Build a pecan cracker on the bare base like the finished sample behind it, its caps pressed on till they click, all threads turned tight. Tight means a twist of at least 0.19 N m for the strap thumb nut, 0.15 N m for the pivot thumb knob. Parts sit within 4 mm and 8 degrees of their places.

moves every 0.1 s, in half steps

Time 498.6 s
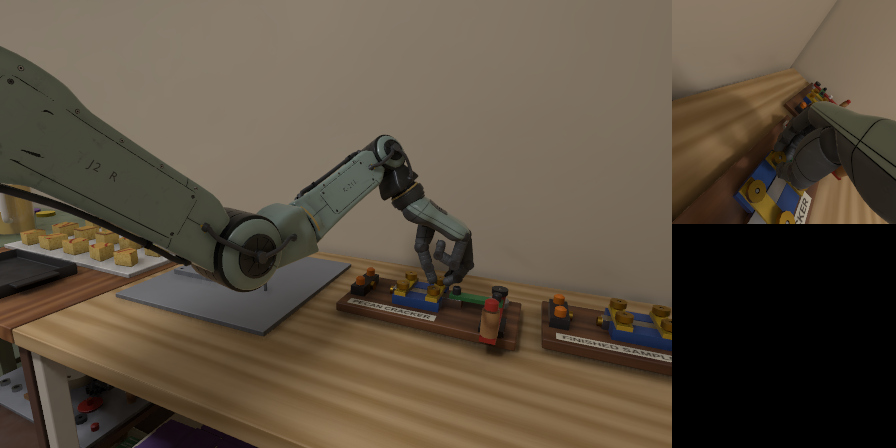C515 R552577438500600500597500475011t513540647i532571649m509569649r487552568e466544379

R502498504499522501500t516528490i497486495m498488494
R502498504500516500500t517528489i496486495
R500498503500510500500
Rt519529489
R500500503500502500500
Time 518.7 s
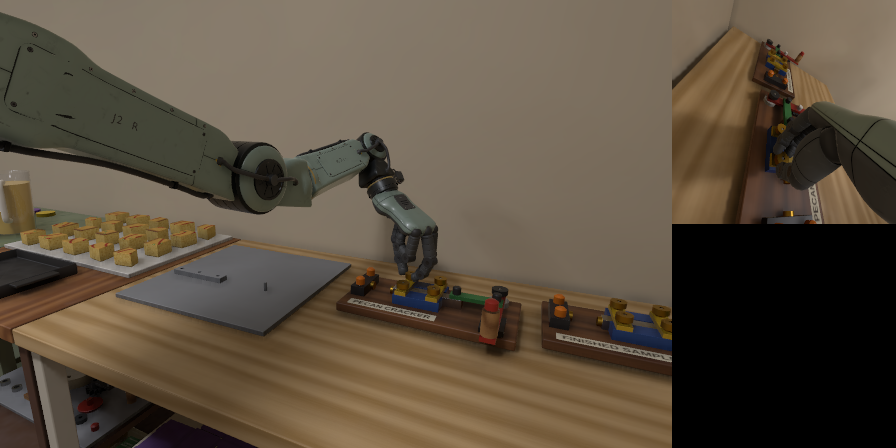C515 R539577447500600500566500424011t520541647i531567649m508575650r487552567e466523396

hold
Rt503523492i497488496m500480491
Rt491514495i498489496m500486495
R493498502
Rt492515493i498488495m499485493
Rm500484493
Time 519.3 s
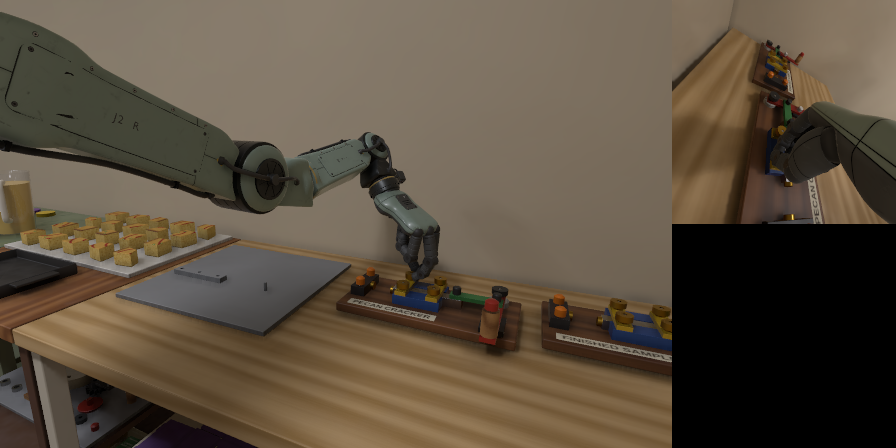C515 R540577446500600500565500424000t531552644i530565649m507572650r487552567e466523396

Rt492514493
Rt495510495i499491496m500487494r500499501
Rt493496500i500502500m500496497r500498505
Rt490481503i501513501m500506499r500498506
Rt489477504i501513501m500510500r500497509
Rt489478504i501516501m500509500r500498508
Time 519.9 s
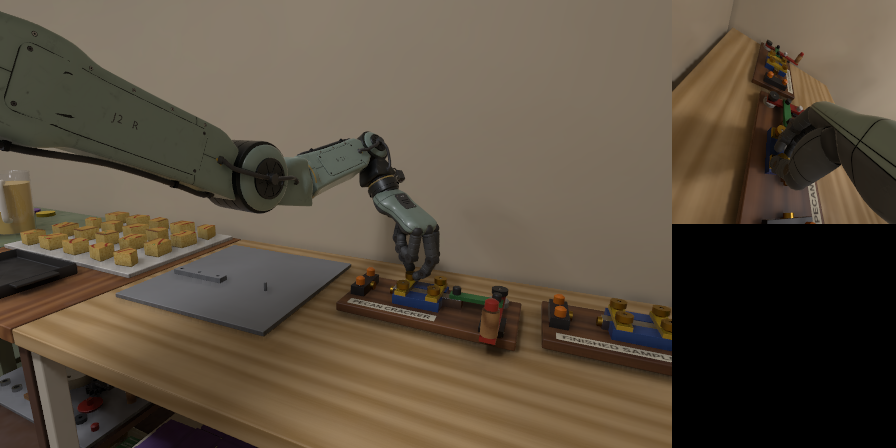C515 R539576446500600500565500424020t524538646i531576650m508578649r487549574e466522397

Rt493487502i500508501
Rt498497501m500501500
Rt501502500i500499500r500501501
Rt501503500m500499500
Rt501502500
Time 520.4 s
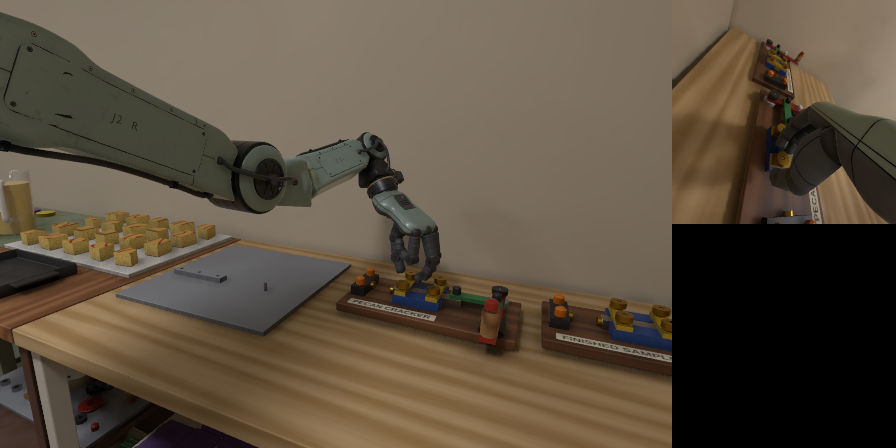C515 R539577446500600500565500424035t519529648i531583650m508582650r487549580e466523396

hold
hold
R497492497500502500500t500501500i500499499
R497482494500504500500
R498474496t500501501
R500470497500496500500
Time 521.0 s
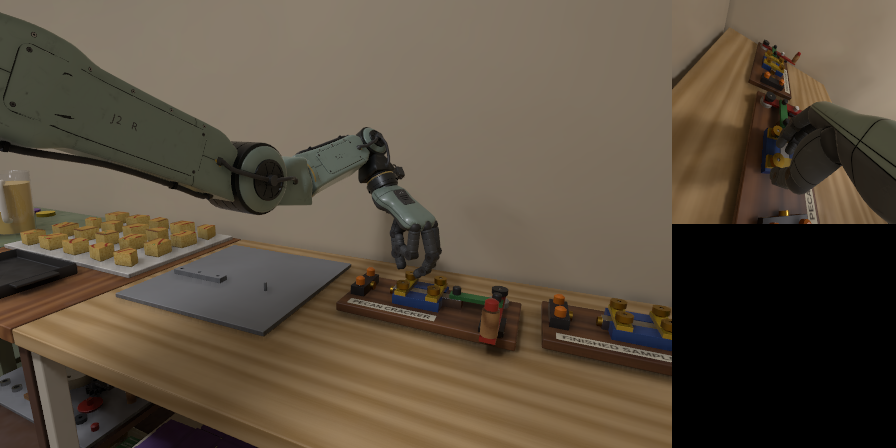C515 R539573446500600500564500423033t519530648i531582649m508582650r487549580e466523396

R498476496500482500500
R496486493500470500500
R494492489500460500500
R494498489500454500500
R494502486499448499500
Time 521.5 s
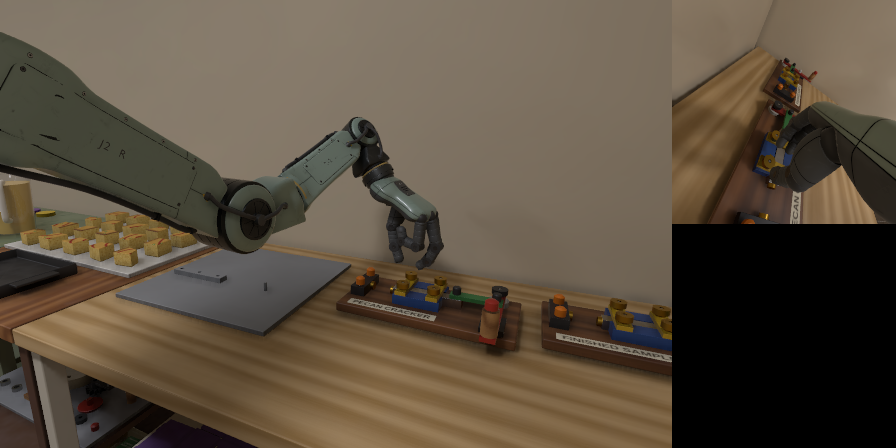C515 R538569444500600500584500446032t519531649i531582649m508582650r487549580e462537389

R494500486499444499500
R492500485500440500500
R492500485500438500500
R492502485500438500500
R492502488500440500500
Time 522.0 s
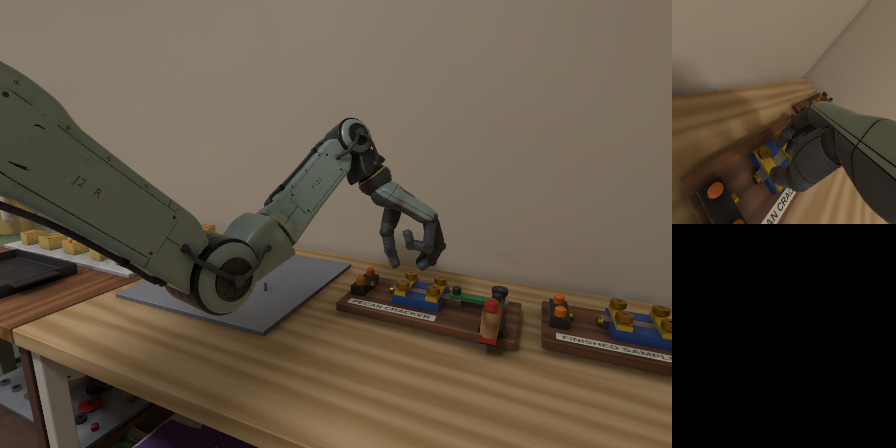C515 R536569440500600500600500495032t519531649i531582649m508582650r487549580e457553376

R494500486500440500500
R492500485501438501500
R492500485501438501500
R495500485499440501500
R495500485499440501500
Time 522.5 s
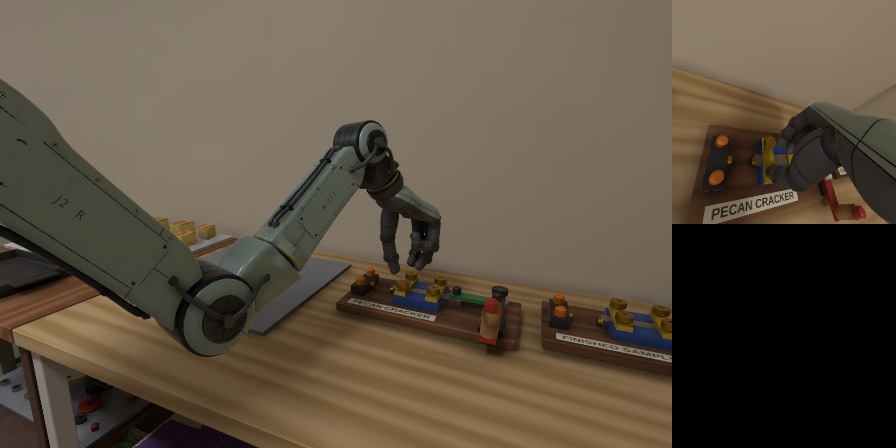C515 R534569436501600499583500556032t519531649i531582649m508582650r487549580e459559365

R494502486501442501500
R494502489501450501500
R495502490500462503500
R497504494500476503500
R500508497
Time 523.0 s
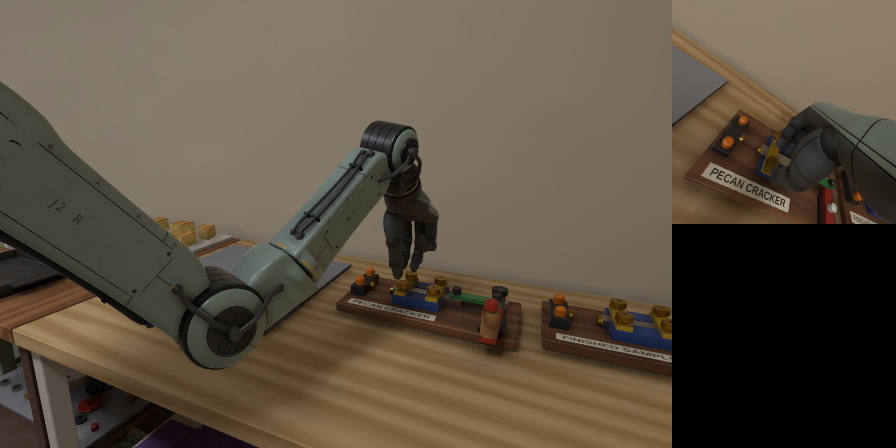C515 R532570433500600500553500585032t519531649i531582649m508582650r487549580e463559360

R500510500500498500500
R500510500
R500506500
hold
hold
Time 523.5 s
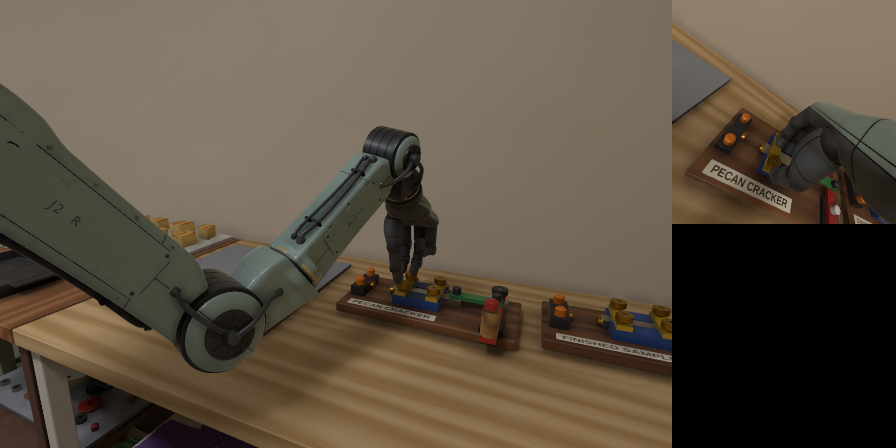C515 R532572433500600500552500585032t519531649i531582649m508582650r487549580e463560360

R499508501
R499514501
R500518500
R500518500
R500516500
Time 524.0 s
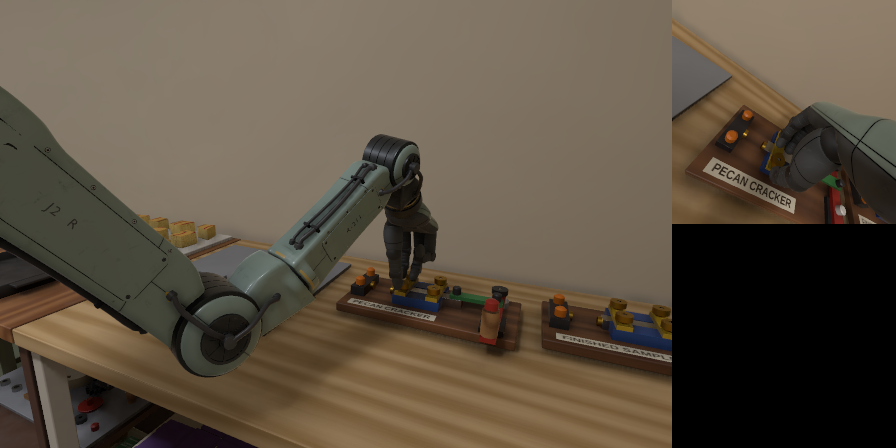C515 R532575433500600500552500585032t519531649i531582649m508582650r487549580e462561359

R500510500
R500504500
hold
hold
Rt500505499i500498500m500497500
R500500500t500506499i500497500m500495500
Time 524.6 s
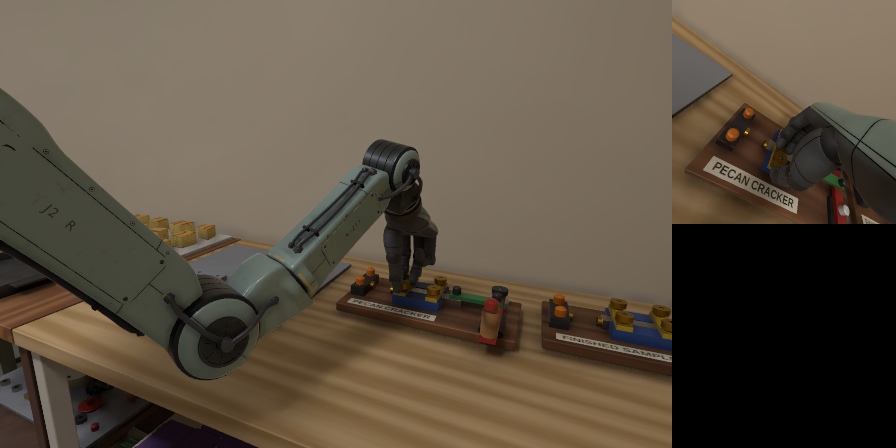C515 R532577433500600500552500585028t519533649i531581649m508580650r487549580e461561358

Rt500505500i500497501
Rt500503500i500497500m500495500
Rt500498500i500495500m500495500
Ri500495500m500495500
Ri500496500m500495500
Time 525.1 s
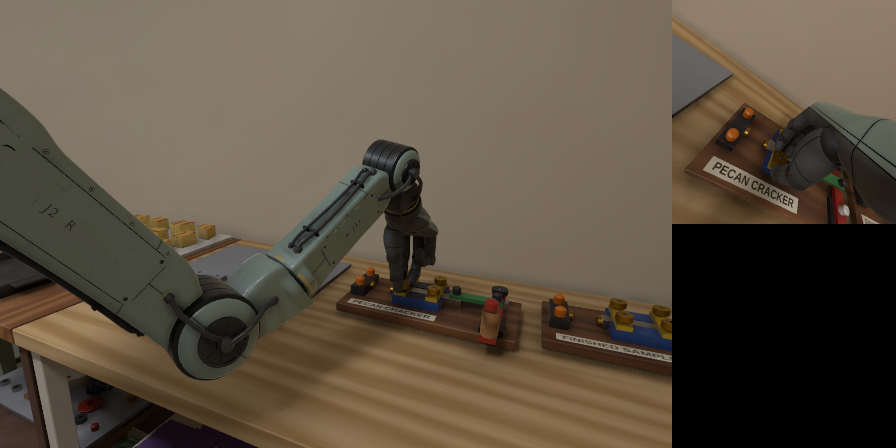C515 R532577433500600500552500585021t519534648i531574650m508573650r487549580e461561358

Ri500495500m500501500
Ri500495500m500501500
R499500499i500497500
Rt501511498i499495498m500493498r500500498
Rt502522494i498490496m499488495r500500496
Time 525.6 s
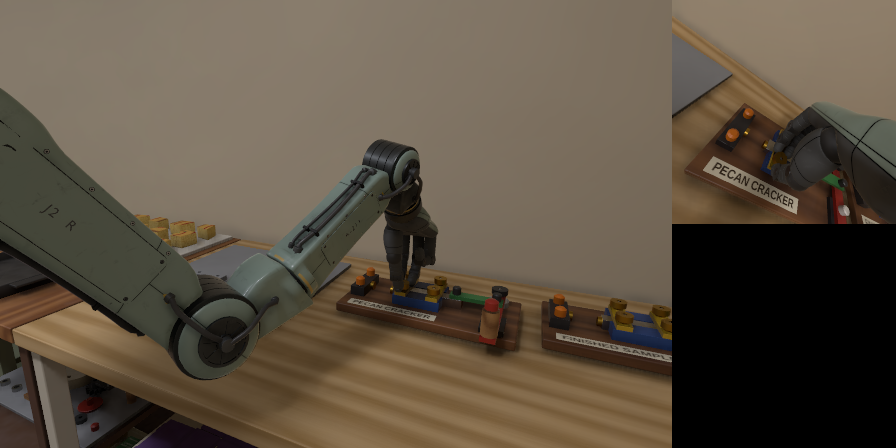C515 R532577433500600500552500585017t520536648i531571650m508572650r487549579e461561358

Rt503529490i497486494m499485493
Rt502525491i497488495m499487494r500500496
Rt501518495i498491497m500490496r500500497
Rr500500497
Rr500500497
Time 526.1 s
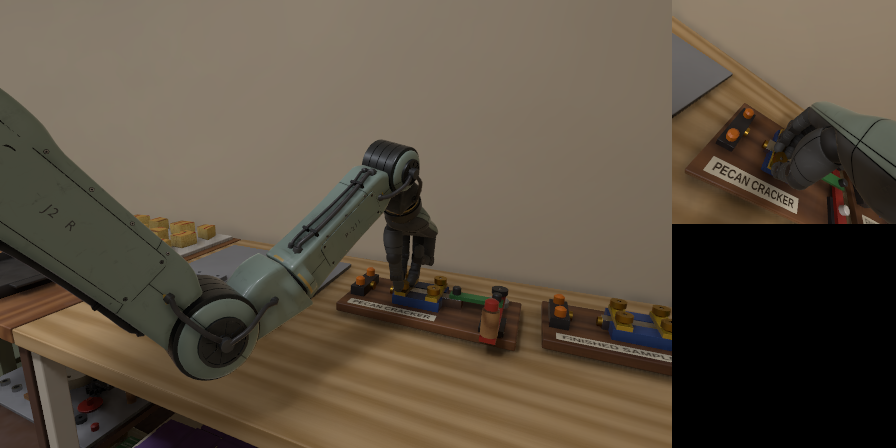C515 R532577433500600500552500585015t520537648i531571650m508572650r487549573e461561358

Rt501518494r500501497
hold
R500500500500506500500r500501497
R500500500500514500500
R500500500500522500500
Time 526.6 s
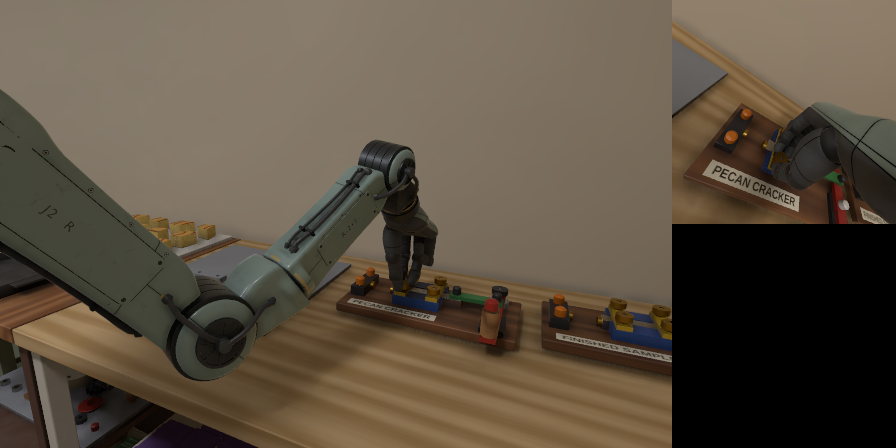C515 R532577433500600500558500581015t519537648i531571650m508572650r487550569e460562359

R499500499500530500500r499502499
R499500499500536500500
R500500500500536500500
R501500499500536500500t505517495m499488495r500500499
R501498499500536500500
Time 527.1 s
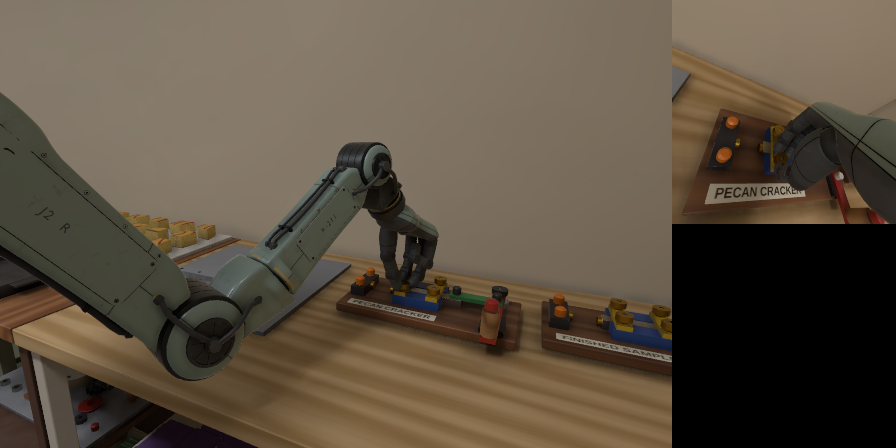C515 R532577433500600501582500558014t516538648i531569649m508572650r486552567e456563361

R501498499499536499500t507520494i498491497m499487494
R500498500499536499500t508523492i498490496m499486493
R499498499500536500500t508526491i497489496m499485493
R500498497500538500500t509526491
R501498499499538501500
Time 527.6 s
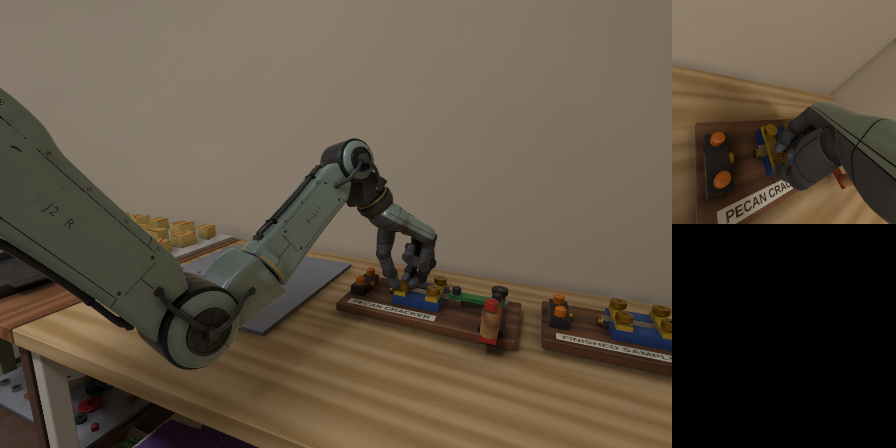C515 R532577433500600501596500526013t515539647i531569649m508572650r486552567e454563365

R500498497499536501500i498489495
R500500497499536499500
R500500497499538499500
R500498497500538500500t511525491m499484492
R500498497499536501500
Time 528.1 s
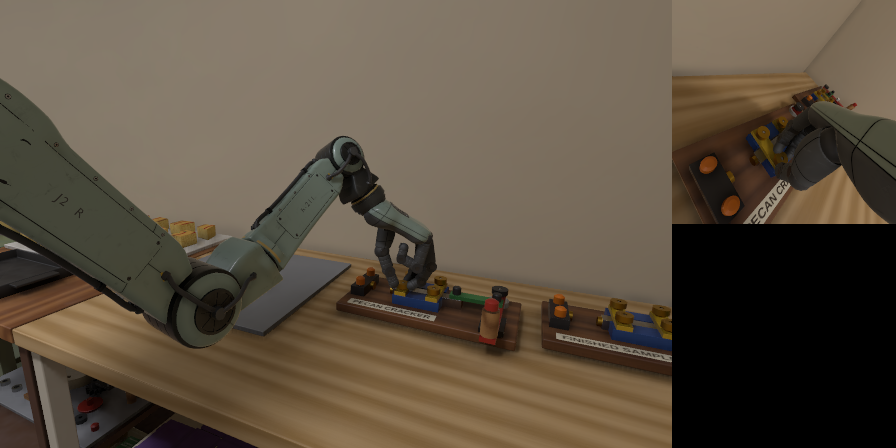C515 R532577433500600501600500492012t514539647i532568649m508572650r486552567e453559370

R500498497499536501500t513525491
R500498497500538500500
R499498499500536500500
R499500499499532501500t514526490
R500500497499528501500
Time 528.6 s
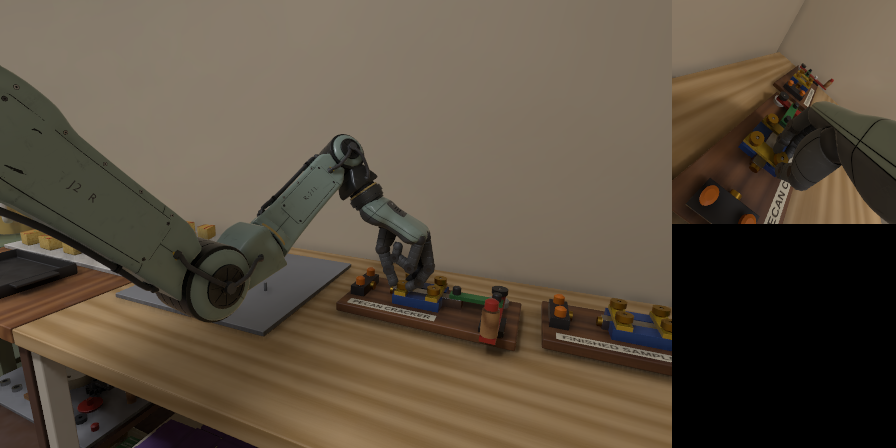C515 R532577434500600500593500464012t514539647i532568649m508573650r486552567e455554377

R500500497500522500500t515525490m499482491
R498498496500516500500
Rt516526490i496490496
hold
hold
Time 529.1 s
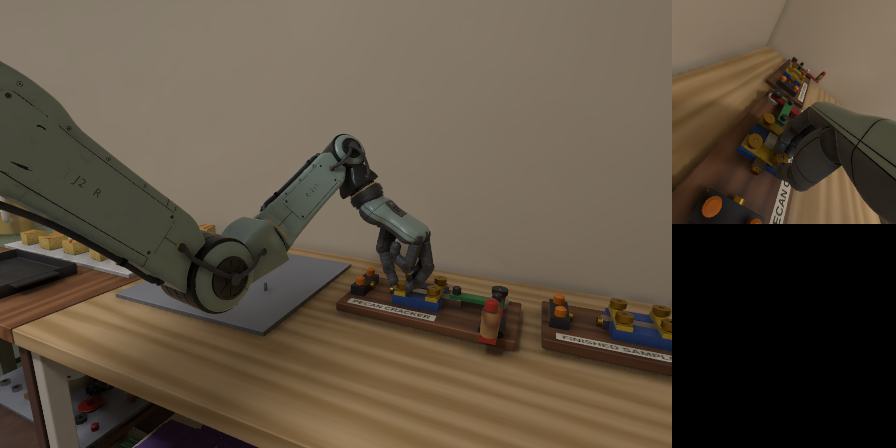C515 R532577434501600500589500455013t514539647i531568649m508573650r486552567e455552379

R499498499500500500500t517526490
hold
hold
Rt518526490
R500498500500500500500
hold
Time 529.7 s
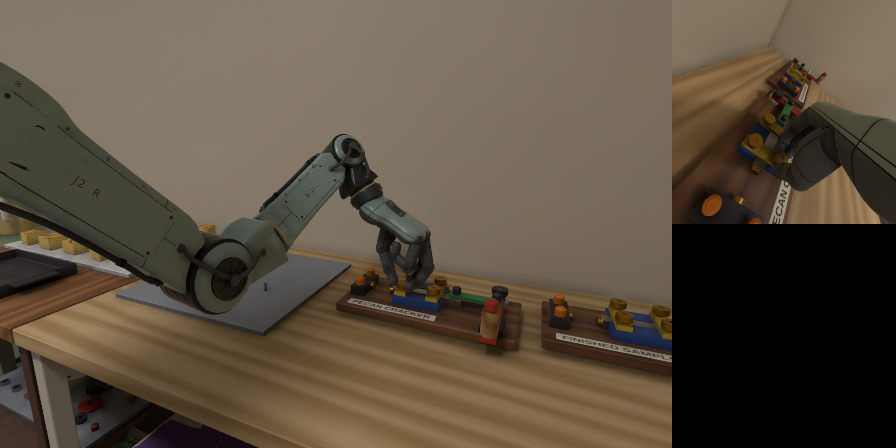C515 R532577434501600500590500456013t515539647i531568649m508573650r486552567e455552379

Rt519527490
hold
R497500497t501521493i498488496m499479490
Rt489511496m499485494
Ri498488496
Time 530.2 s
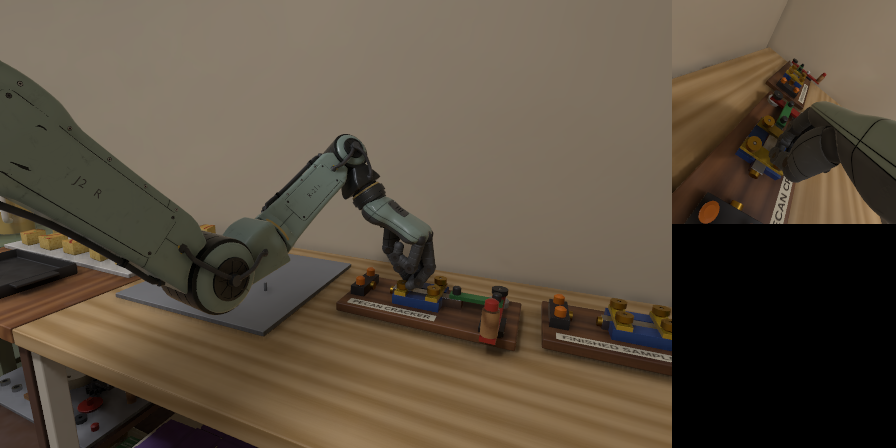C515 R534577433501600501589499455000t535555643i530567649m508568649r486552567e456552379

Rt489511496m499485494
Rt491506497i498490496m500488494r500500501
Rt489493501i500501499m500498497r500498505
Rt487478504i501512501m500509499r500499506
Rt490475506i501514502m500512500r501497509
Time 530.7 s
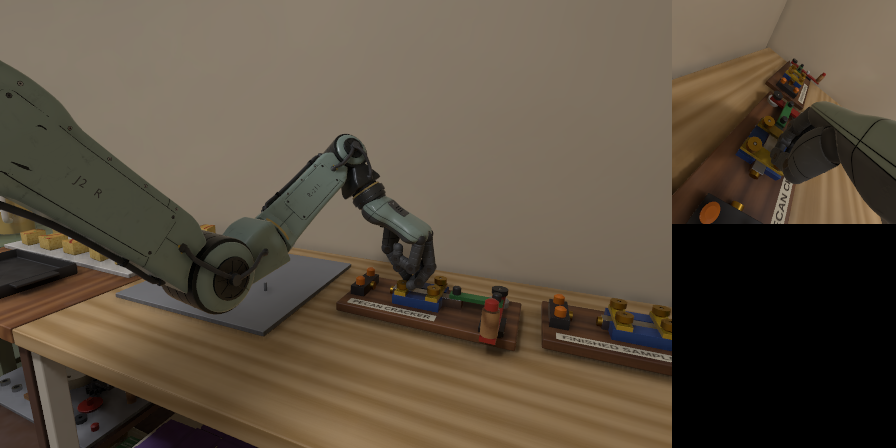C515 R534576434501600501589499455000t533554642i530571649m508571649r486550571e456552379

Rt488470507i501512502m500512501r501498508
Rt488480503
Rt495496501i500502500m500502500
R503500500t499504500
Rm500499500
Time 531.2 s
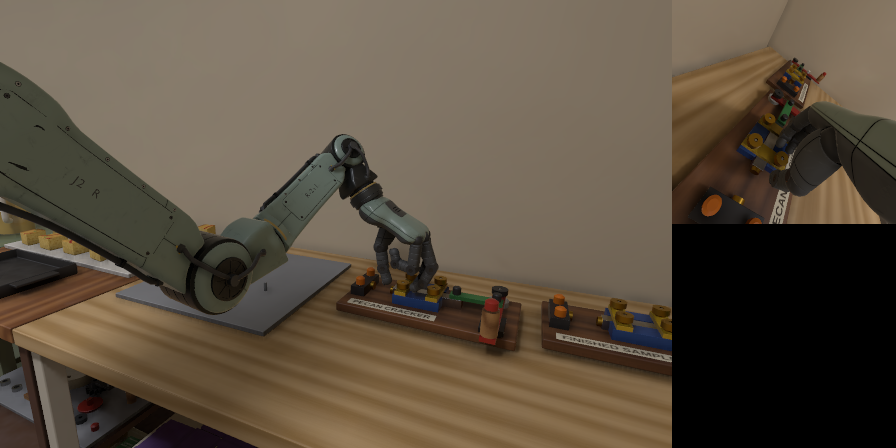C515 R532577434501600500590500455037t518527649i531583651m508583650r487548579e455552379

hold
R497500500t501502500i500499499
hold
hold
R500494500500502500500t500498500i500502500m500502500
R500486497499504501500
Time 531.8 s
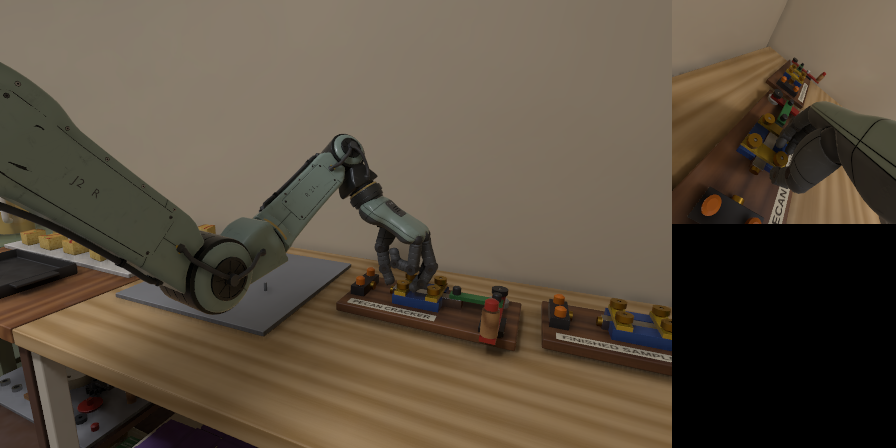C515 R532576433501600501589500455033t519530649i531582650m508582650r487548579e455552379

R500480497
R501476499i500501500
R511478500500494500500
R527486498500486500500
R551494495500472500500
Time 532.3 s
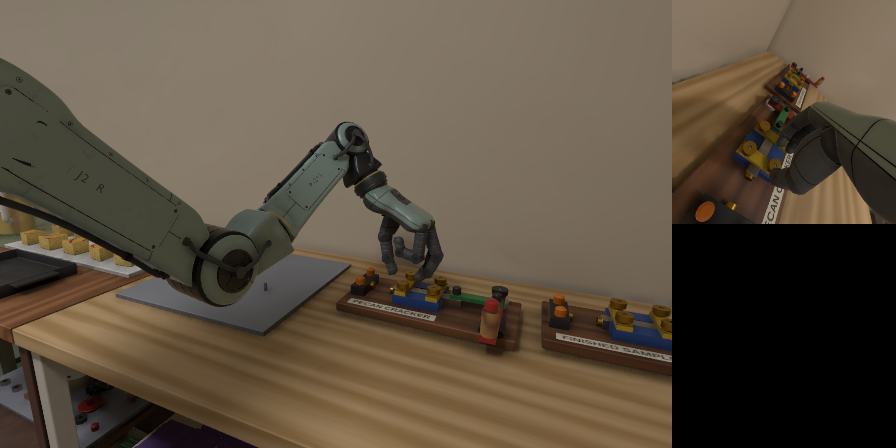C515 R535571433500600500591500458037t519528648i531584650m508584650r487548579e458550380

R573498495500460500500
R590500494500452500500
R599500494501446499500
R600500492503444500500
R597500492503446500500
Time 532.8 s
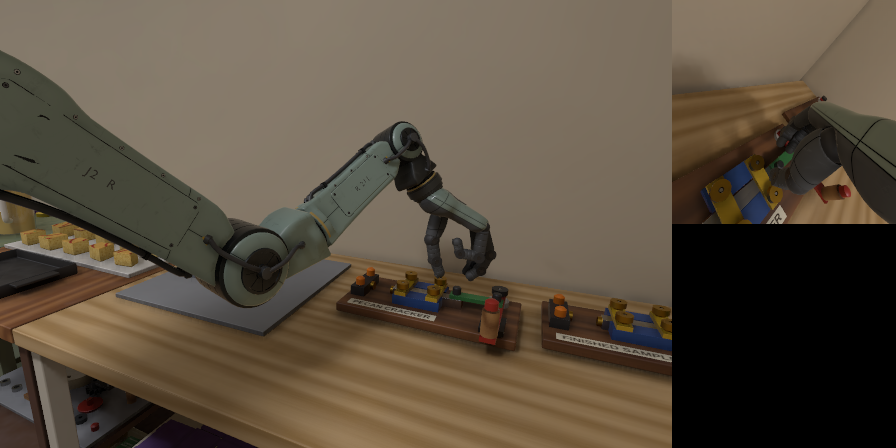C515 R559571431499600499600501503037t519528648i531584650m508584650r487548579e470546373

R593498494503448497500
R582498494503454497500
R559502495503468497500
R537506499501480499500
R516510501501490499500
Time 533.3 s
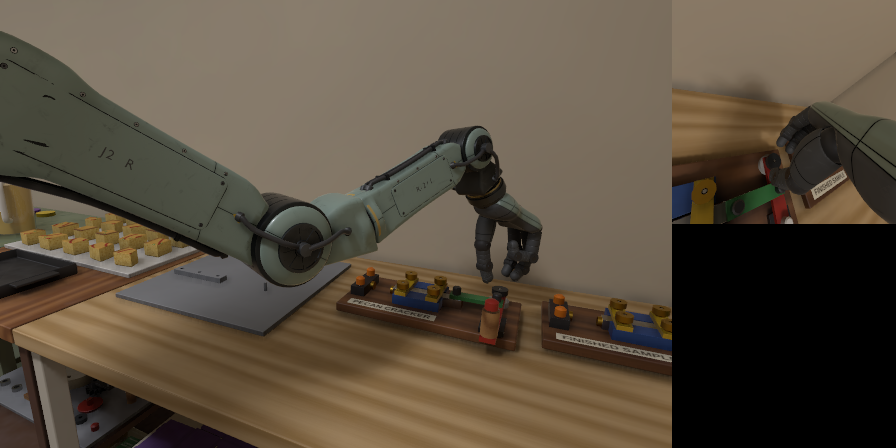C515 R578572430499600499592501539037t519528648i531584650m508584650r487548579e483537368

R504512501
R500512500
R499508499
hold
hold
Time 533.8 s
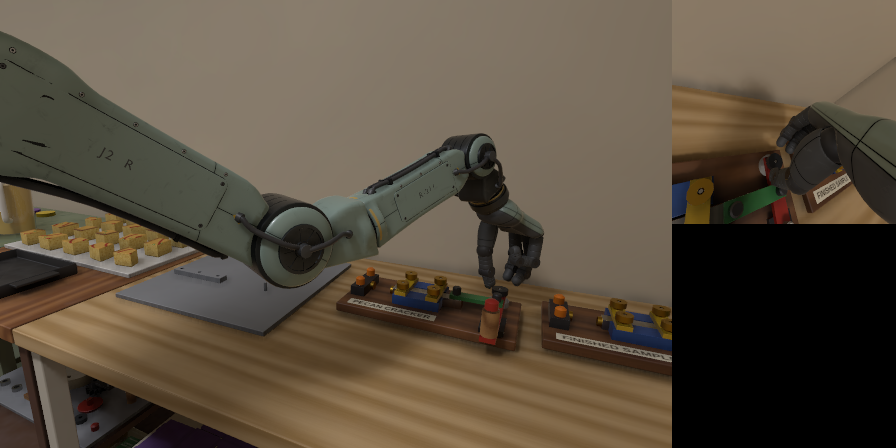C515 R578574430500600500592500540037t519528648i531584650m508584650r487548579e483538367

R500500500
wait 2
R500506500
R500512500
R500518500
R500518500
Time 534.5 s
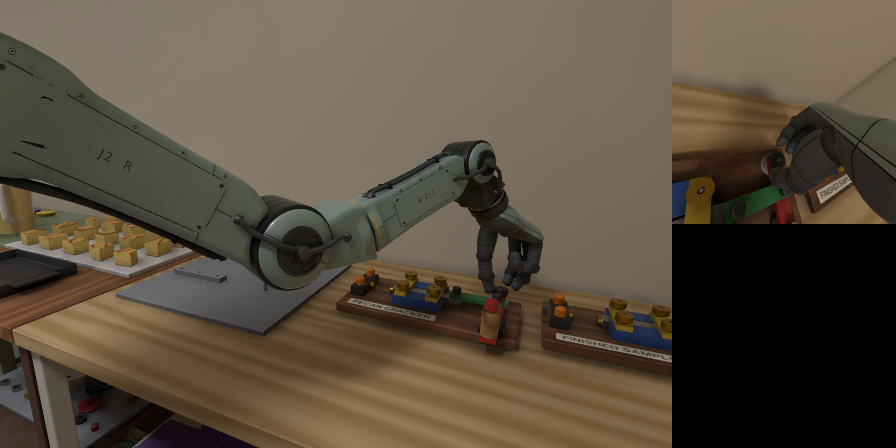C515 R578577430500600500592500540037t519528648i531584650m508584650r487548579e483538367

R500514500
R500508500
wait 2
R500500500
hold
Rt500501500i500499500m500498500
Rt500505500i500495500m500495500
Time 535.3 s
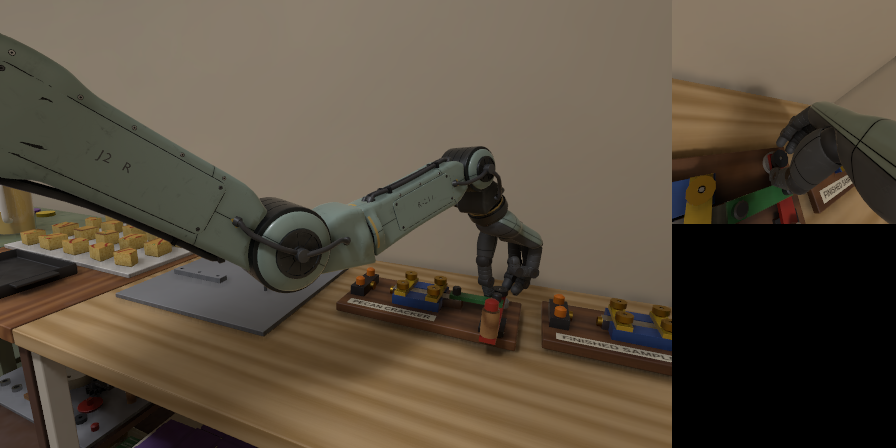C515 R579579430500600500592500540035t519529648i531584650m508583650r487548579e482539367

hold
Rt500504500i500495500m500495500
Rt500504500i500495500m500495500
Rt500499500i500495500m500495500
Ri500495500m500495500
Ri499500500m500495500
